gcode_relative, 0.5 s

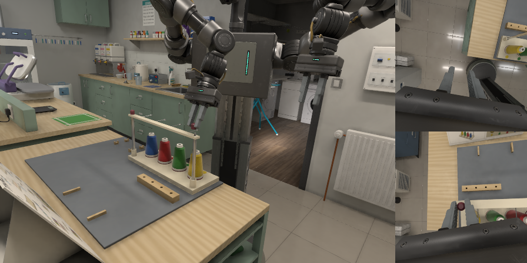R 503 -22 254, 48 -13 -87, -25 -97 0, 17. L 472 310 362, 19 -10 -98, -48 -88 0, 30. Base. Camera 1243 238 476, -90 -30 -30, -33 94 4

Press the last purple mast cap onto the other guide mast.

T1 G91 G1 X5.7 Y5.1 Z-13.3 A0.0 B0.0 C0.0 S0.0
